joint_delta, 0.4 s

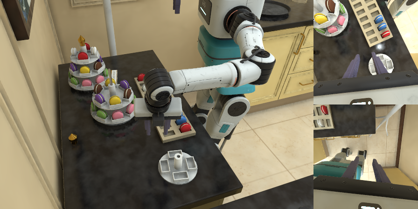R joints 134 52 -88 134 -45 97 -95, 240 -179 249, 0 0 -100, 0 -100 0, 50. L joints 103 77 -98 63 -70 101 -105, 415 546 116, -2 -34 -94, -100 7 0, 44. Torso joints 391. Base. Camera 472 1120 707, -7 -76 -64, -99 10 -1

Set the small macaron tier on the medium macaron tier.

R499500499499499500499500 L472530497421462546261500
